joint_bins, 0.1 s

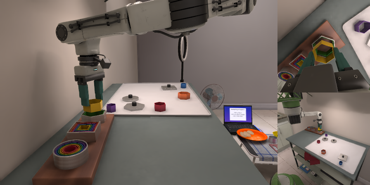R joints -71 79 94 82 -80 -85 2, 800 237 101, 0 0 -100, -23 -97 0, 59. Torso joints 434. Base. Camera 446 818 289, 29 -92 -25, -96 -29 -3

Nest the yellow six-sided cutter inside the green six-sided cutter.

128 127 128 128 129 128 127 156 128 128 128 128
